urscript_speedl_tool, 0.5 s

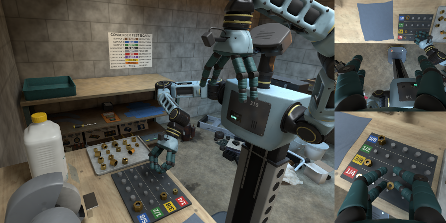R -12 508 642, -36 77 -53, -83 0 56, 10, tips 19 -13 131, 19 13 131, -19 15 131, -19 -15 131. L 152 129 477, 0 100 0, -52 0 86, 112, tips 19 66 131, 19 -66 131, -19 -66 131, -19 66 131. Base. Camera 581, 2 38 92, 100 -5 0

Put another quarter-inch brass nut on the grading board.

speedl(in_tool([-0.016, -0.065, 0.033, 0.07, -0.01, -0.10]), a=5) # right
rq_move(230) # right
set_thumb([0.000, 0.000, 0.000]) # right
set_index([0.000, 0.000, 0.000]) # right
set_middle([0.000, -0.002, -0.001]) # right
set_ring([0.000, 0.002, 0.000]) # right
speedl(in_tool([0.000, -0.002, 0.000, 0.00, 0.00, 0.00]), a=5) # left
rq_move(0) # left
set_thumb([0.000, 0.000, 0.000]) # left
set_index([0.000, 0.000, 0.000]) # left
set_middle([0.000, 0.000, 0.000]) # left
set_ring([0.000, 0.000, 0.000]) # left
set_base([0.000, 0.000, 0.000])
